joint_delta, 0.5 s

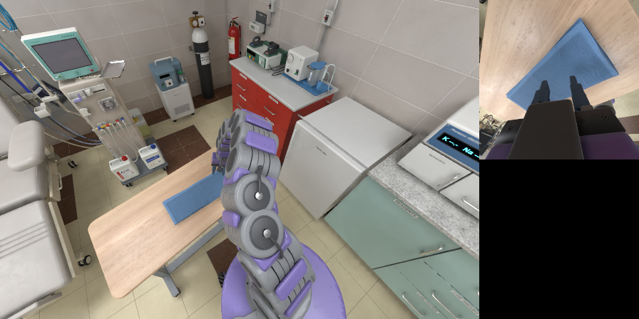R joints -20 19 25 19 -15 14 5, 589 11 939, 4 26 -97, -31 -92 -26, 42. Torso joints 207. Base. Head -22 52. Camera 44 112 1749, 57 -23 -79, -38 -93 0

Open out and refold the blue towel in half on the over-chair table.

R504501438512516478799500 B500500500
